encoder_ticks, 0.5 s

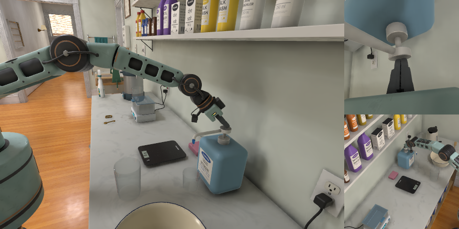R joints 58 62 -9 48 -1 25 12, 442 -804 249, 24 -67 -70, 94 34 0, 0. Torso joints 236. Camera -199 -826 544, 86 35 -38, 39 -92 3
2706,2755,1948,2593,2037,2337,2188,0,236

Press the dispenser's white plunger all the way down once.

2705,2785,1946,2597,2039,2311,2193,0,235
